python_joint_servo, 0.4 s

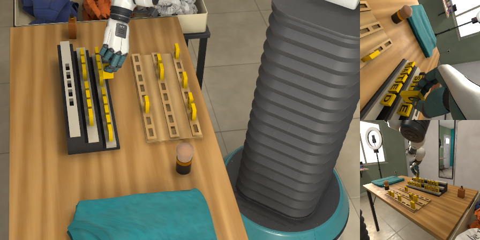R joints -18 66 99 69 -32 -48, 419 -514 162, 30 -32 -90, 73 68 0, 6, tips 15 36 124, 24 58 125, 6 57 125, -10 41 56, -22 42 51. Torso joints 437. Base. Camera 1541 267 1322, -64 -30 -71, -48 87 6
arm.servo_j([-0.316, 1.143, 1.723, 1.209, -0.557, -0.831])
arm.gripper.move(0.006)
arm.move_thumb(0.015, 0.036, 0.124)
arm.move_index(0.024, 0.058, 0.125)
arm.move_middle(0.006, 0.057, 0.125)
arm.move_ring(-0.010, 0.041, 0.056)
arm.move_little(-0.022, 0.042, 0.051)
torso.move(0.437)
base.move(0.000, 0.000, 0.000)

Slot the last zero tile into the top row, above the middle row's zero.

arm.servo_j([-0.262, 1.023, 1.689, 0.522, -0.696, 0.004])
arm.gripper.move(0.000)
arm.move_thumb(0.016, 0.048, 0.120)
arm.move_index(0.023, 0.052, 0.123)
arm.move_middle(0.006, 0.050, 0.122)
arm.move_ring(-0.010, 0.043, 0.056)
arm.move_little(-0.021, 0.042, 0.051)
